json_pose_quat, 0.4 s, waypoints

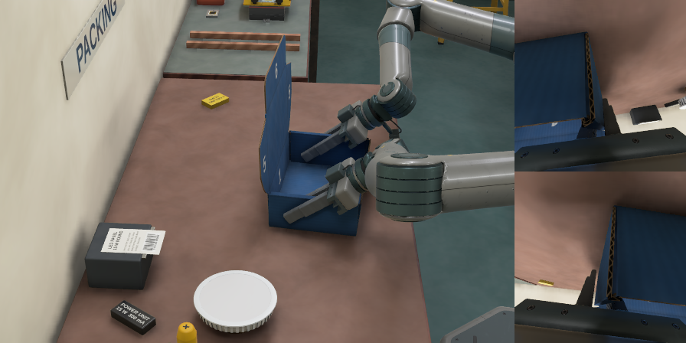R 659 -90 31, 77 1 -64, -1 100 0, 20. L 653 180 39, 79 1 -62, -1 100 0, 13. Base. Camera 438 1560 1041, 17 -82 -54, -98 -21 0
{"right": {"position": [0.659, -0.090, 0.031], "rotation": [0.422, -0.006, 0.907, 0.004], "gripper": 0.020}, "left": {"position": [0.653, 0.180, 0.039], "rotation": [0.436, -0.004, 0.900, 0.002], "gripper": 0.013}, "base": [0.000, 0.000, 0.000]}

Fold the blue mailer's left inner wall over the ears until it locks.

{"right": {"position": [0.658, -0.090, 0.031], "rotation": [0.423, -0.003, 0.906, -0.002]}, "left": {"position": [0.653, 0.180, 0.030], "rotation": [0.409, -0.004, 0.912, 0.002]}}
